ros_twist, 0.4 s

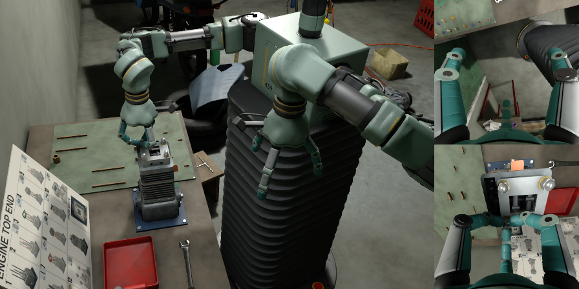R 492 -85 233, 0 0 -100, 78 62 0, 10, tips 0 -13 131, 12 6 132, -11 6 132. L 339 302 386, 0 0 -100, 0 -100 0, 142, tips 0 82 147, 71 -41 147, -71 -41 147. Base. Camera 790 778 971, -41 -66 -63, -86 51 3

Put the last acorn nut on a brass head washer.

right_twist: {linear: {x: 0.000, y: 0.002, z: 0.011}, angular: {x: 0.00, y: 0.00, z: 1.81}}
right_gripper: {position: 0.016}
right_thumb: {thumb_x: 0.000, thumb_y: -0.007, thumb_z: 0.001}
right_index: {index_x: 0.007, index_y: 0.004, index_z: 0.002}
right_middle: {middle_x: -0.006, middle_y: 0.006, middle_z: -0.001}
left_twist: {linear: {x: 0.000, y: 0.000, z: 0.000}, angular: {x: 0.00, y: 0.00, z: 0.00}}
left_gripper: {position: 0.142}
left_thumb: {thumb_x: 0.000, thumb_y: 0.000, thumb_z: 0.000}
left_index: {index_x: 0.000, index_y: 0.000, index_z: 0.000}
left_middle: {middle_x: 0.000, middle_y: 0.000, middle_z: 0.000}
cmd_vel: {linear: {x: 0.000, y: 0.000}, angular: {z: 0.000}}
